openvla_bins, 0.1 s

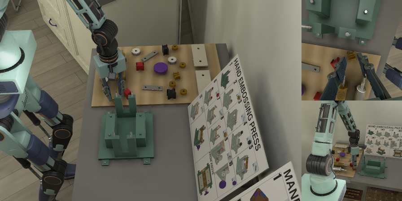R -133 -27 1327, 4 66 75, -90 35 -26, 34. Base. Camera 1046, -3 -65 -76

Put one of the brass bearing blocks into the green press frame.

128 131 132 128 128 128 63 128 128 128
